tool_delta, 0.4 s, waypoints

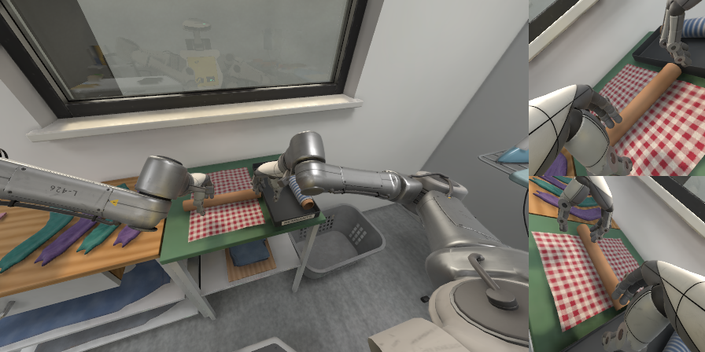R 8 427 416, 0 100 0, -77 0 63, 52, tips 13 17 134, 25 85 135, 6 85 135, -11 86 131. L -189 434 384, 0 100 1, 0 1 -100, 54, tips 13 -16 134, 25 -86 136, 7 -86 135, -11 -87 132. Base. Camera 510, 0 64 77, 100 0 0

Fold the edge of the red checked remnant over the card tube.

R544509529500500500501t500500500i500501500m500500500r500500500 L477547521499500528498t500499499i500501500m500501500r500501500 B500500500
